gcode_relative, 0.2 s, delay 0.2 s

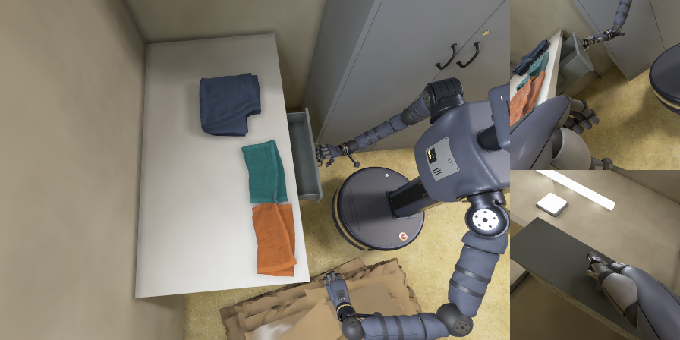R 446 -188 661, 89 26 -36, 35 10 93, 0, tips 64 96 79, 23 81 105, 5 84 111, -13 79 106, -32 69 91. L 489 387 768, 0 -11 -99, -3 99 -11, 52, tips 15 -13 125, 21 -80 125, 4 -81 126, -12 -81 121, -28 -83 110. Base. Camera 782 299 2025, -1 -33 -94, -99 10 -2

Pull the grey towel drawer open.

T1 G91 G1 X-21.0 Y0.5 Z0.9
T1 M100 (little) -0.1 0.0 -1.1
T2 G91 G1 X0.0 Y0.0 Z0.0 A0.0 B0.0 C0.0 S52.1
